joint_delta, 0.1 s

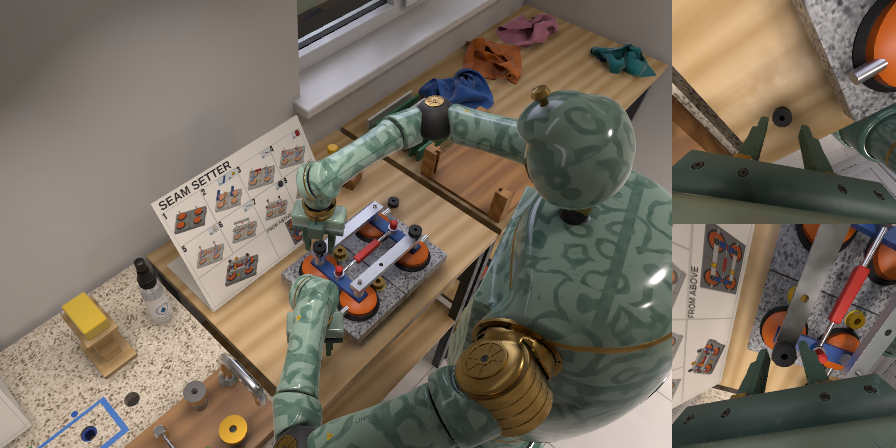R joints 86 13 -92 81 113 -102 171, 495 -31 149, -1 0 -100, -95 -32 0, 41. L joints 56 38 -75 110 94 -109 43, 396 155 61, -1 -1 -100, -86 -50 1, 43. Torso joints 365. Base. Camera 114 613 1123, 30 -57 -77, -87 -49 2

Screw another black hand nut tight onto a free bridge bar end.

R521506503513526484508500 L500500500501500500500500 B500500500
